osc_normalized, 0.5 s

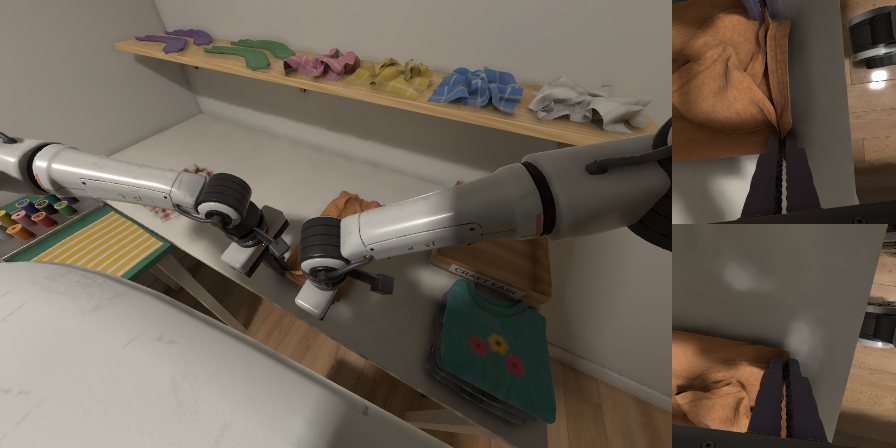R 323 123 799, 16 6 -98, -98 9 -16, 5. L 335 263 799, 15 -5 -99, -98 7 -16, 5. Base. Head 24 49. Camera 141 31 1279, 60 26 -76, 41 -91 0

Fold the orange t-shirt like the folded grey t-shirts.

[-0.077, 0.004, 0.197, -0.004, 0.011, 0.001, 0.94, -0.084, 0.005, 0.196, 0.004, 0.008, 0.000, 1.00, 0.000, 0.000, 0.000, 0.000, 0.000]
